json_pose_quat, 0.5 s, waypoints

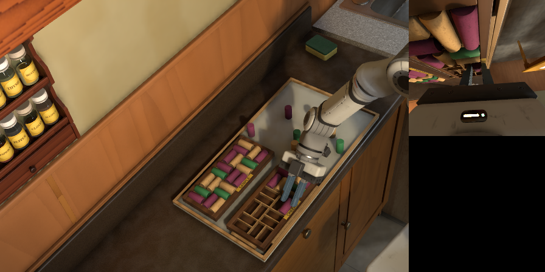R 413 191 954, -12 68 -73, -99 -13 5, 21. Base. Camera -170 787 2174, 56 -36 -74, -66 -74 -14
{"arm": {"position": [0.413, 0.191, 0.954], "rotation": [0.227, -0.693, 0.619, 0.292], "gripper": 0.021}, "base": [0.000, 0.000, 0.000]}

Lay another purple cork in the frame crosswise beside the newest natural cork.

{"arm": {"position": [0.413, 0.191, 0.953], "rotation": [0.226, -0.693, 0.619, 0.291], "gripper": 0.033}}
